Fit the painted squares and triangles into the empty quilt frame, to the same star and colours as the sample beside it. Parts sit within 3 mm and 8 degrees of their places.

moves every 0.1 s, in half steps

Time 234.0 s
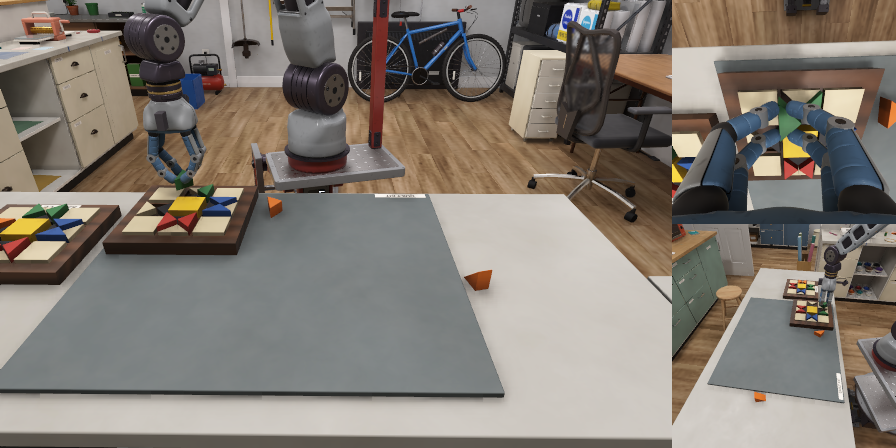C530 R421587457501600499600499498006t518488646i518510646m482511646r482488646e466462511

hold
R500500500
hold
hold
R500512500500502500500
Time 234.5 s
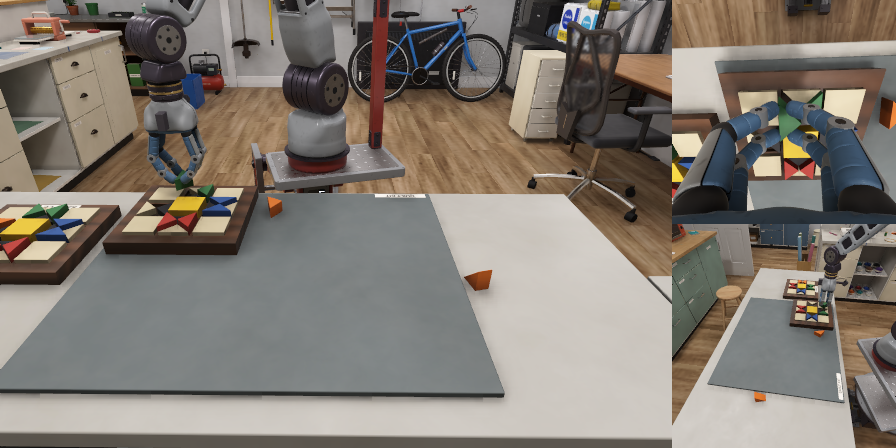C530 R421587457500600500600500497006t518488646i518510646m482511646r482488646e466462511

R500524500
R502526501501502498500
R503520499
R503514499
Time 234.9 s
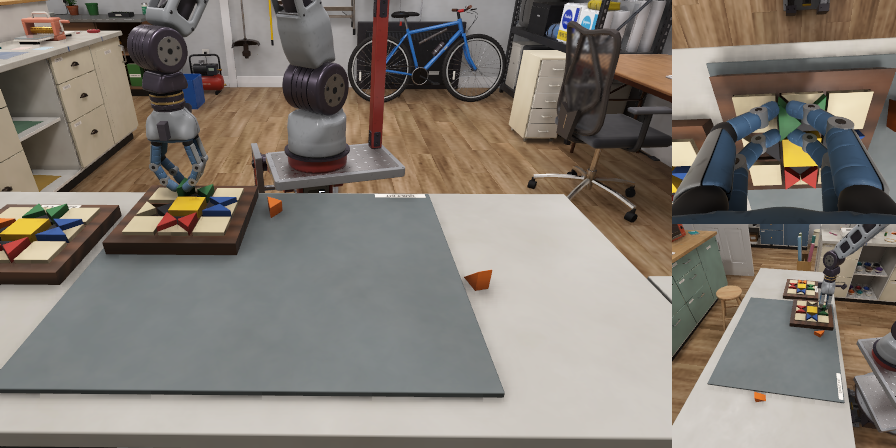C530 R421592457500600500600500496006t518488646i518510646m482511646r482488646e464463509

R504508500
R504506500
R502508501
R500508500
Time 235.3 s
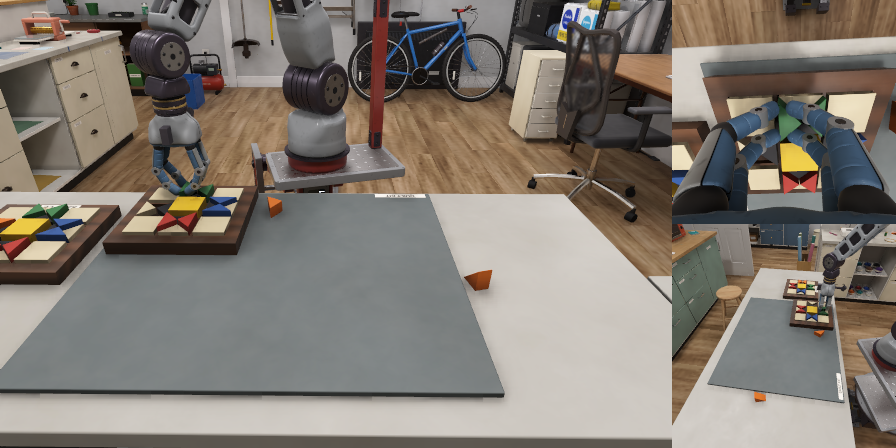C530 R422594457500600500600500496006t518488646i518510646m482511646r482488646e463463508

R498506499t500506498i500492497m500491497r500508497
Rt500502499i500497499m500497499r500503499
Rt500499500i500501500m500501500r500499500
hold
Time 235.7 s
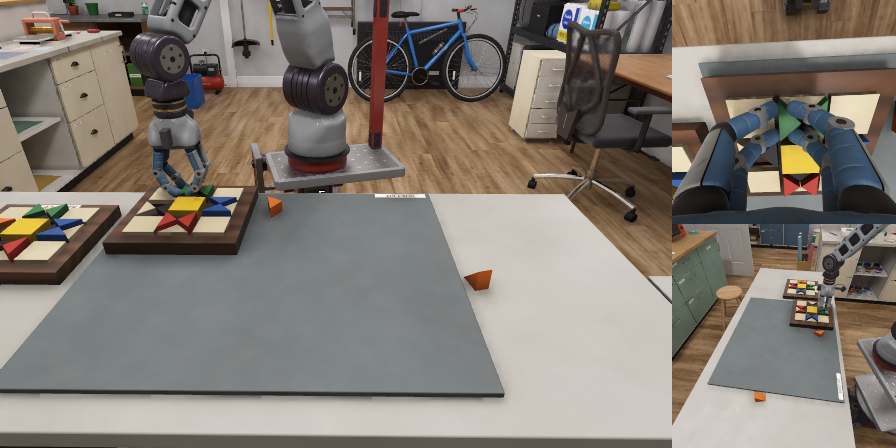C530 R422595457500600500600500496009t518487646i518512646m482513646r482487646e462463507

Rt500499500i500501500m500501500r500499500
hold
Rt500497500i500503500m500503500r500497500
Rm500503500
hold
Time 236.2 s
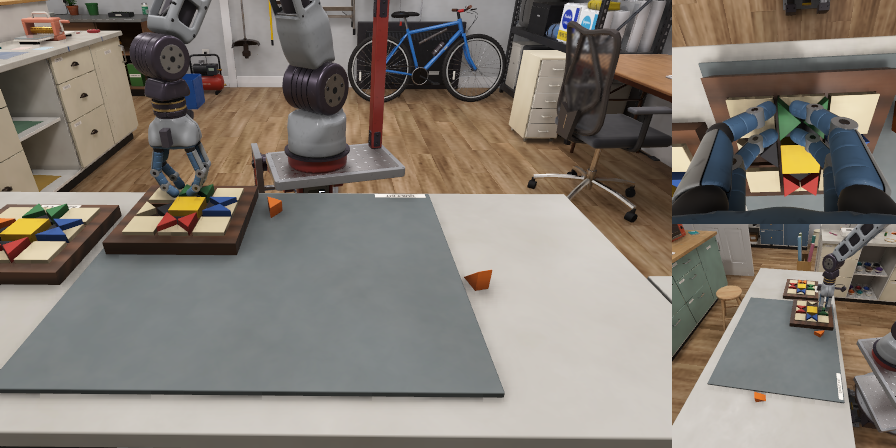C530 R422595457500600500600500496015t518484646i518515646m482516646r482484646e463463507

Rt500499500i500503500m500502500
Rt500499500i500503500m500502500r500499500
Rr500499500
Rt500499500
Ri500501500r500499500
hold
R500498500
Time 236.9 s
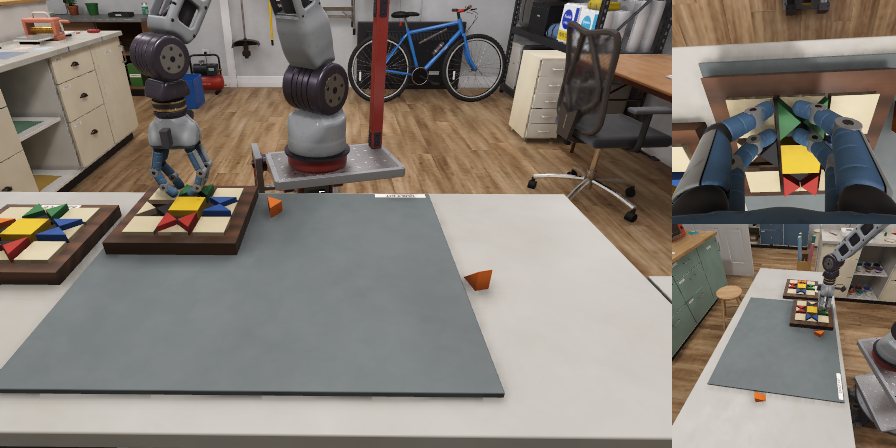C530 R422595457500600500600500496019t518482646i518518647m482518646r482482646e463463507

R500490500
R503482499
R516474500500498500500
R534472496500494500500
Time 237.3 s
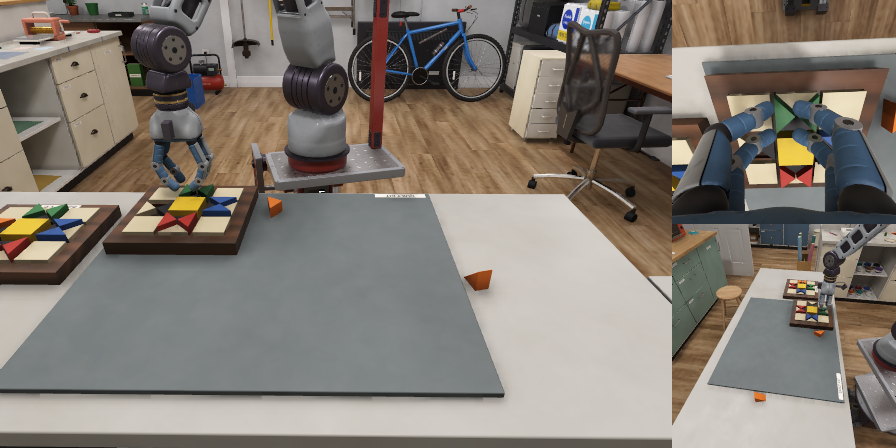C530 R424591457500600500600500497020t518482646i518518647m482518646r482482646e465462509

R562480491500490500500
R587492486500486500500
R603496486500482500500
R611498485500482500500
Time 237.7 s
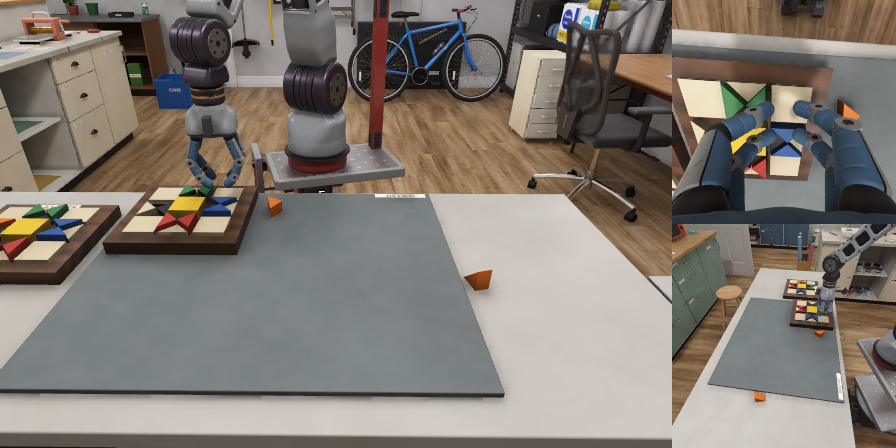C530 R444588454500600500600500508020t518482646i518518647m482518646r482482646e474460514

R608500486498484499500
R599504486499484497500
R576508489499486497500
R555510491498490499500
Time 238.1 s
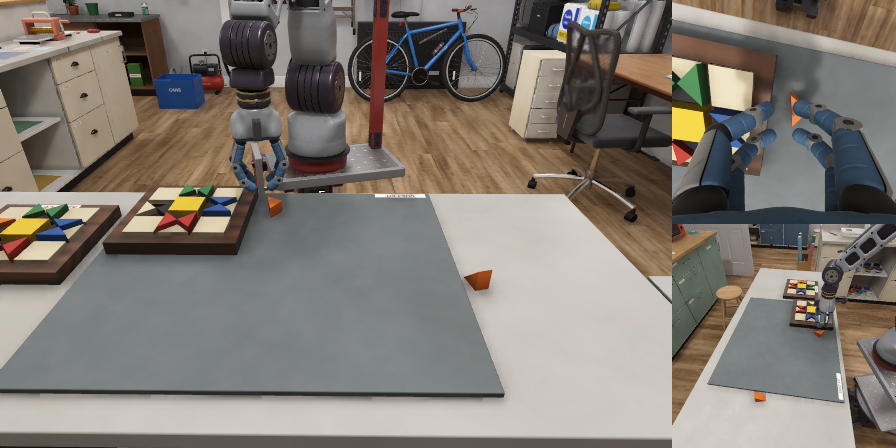C530 R463590452500600499598500519020t518482646i518518647m482518646r482482646e480459516

R530510496
R513510498
R503506499501500498500
hold
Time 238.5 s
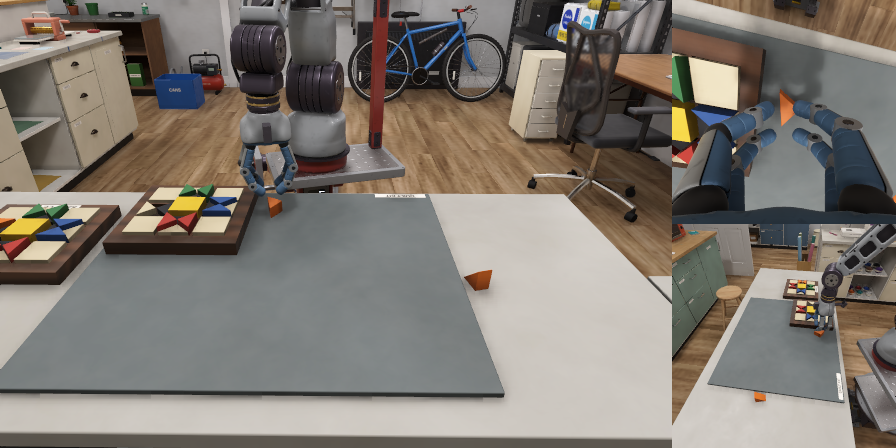C530 R466591452500600500598500521020t518482646i518518647m482518646r482482646e481459514

R500500500
hold
hold
R500516500500498500500
R500532500
